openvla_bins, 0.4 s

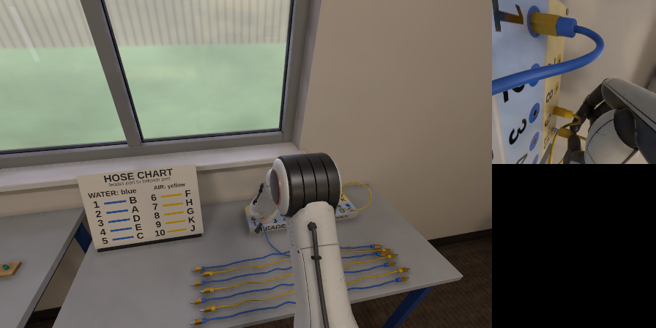R 196 149 1027, 79 19 59, -42 -53 74, 0, tips 22 52 155, 26 78 159, 9 64 89, -14 62 79, -32 59 72. Base. Camera 775, 0 -83 -56

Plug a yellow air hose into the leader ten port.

126 125 124 128 128 128 0 128 128 128 128 128 128 128 128 128 128 128 128 128 128 128 128 128 128
